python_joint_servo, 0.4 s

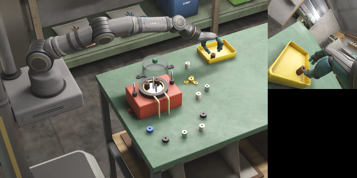R joints 25 63 31 48 -72 28 53, 750 -159 56, 29 -13 -95, 87 -38 32, 28, tips 13 19 105, 20 59 106, 5 59 106. Torso joints 498. Base. Camera -146 -1448 1173, 28 70 -65, 91 -41 -5
arm.servo_j([0.428, 1.100, 0.549, 0.839, -1.262, 0.492, 0.932])
arm.gripper.move(0.028)
arm.move_thumb(0.013, 0.019, 0.105)
arm.move_index(0.020, 0.059, 0.106)
arm.move_middle(0.005, 0.059, 0.106)
torso.move(0.498)
base.move(0.000, 0.000, 0.000)

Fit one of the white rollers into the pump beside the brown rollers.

arm.servo_j([0.660, 0.948, 0.649, 1.023, -1.177, 0.559, 0.839])
arm.gripper.move(0.027)
arm.move_thumb(0.012, 0.019, 0.105)
arm.move_index(0.020, 0.060, 0.106)
